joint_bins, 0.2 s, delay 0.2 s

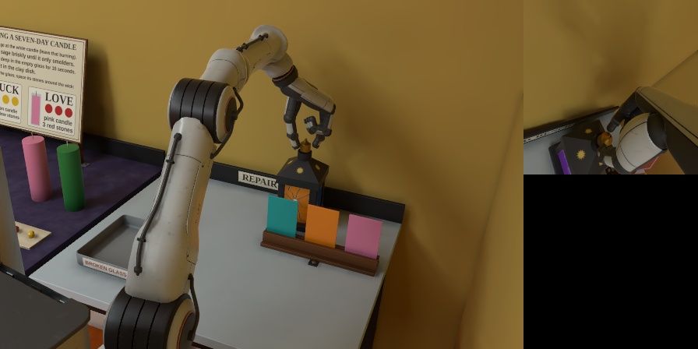R joints -16 34 60 -56 82 44, 790 100 1100, 0 2 -100, 72 -70 -1, 17, tips 22 40 177, 22 94 178, 9 62 105, -14 57 93, -31 56 84. Torso joints 488. Base. Camera -410 -451 1667, 77 44 -45, 51 -86 4

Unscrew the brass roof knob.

126 151 90 104 172 122 31 128 128 128 128 128 128 128 128 128 128 128 128 128 128 128 128 128 128 128
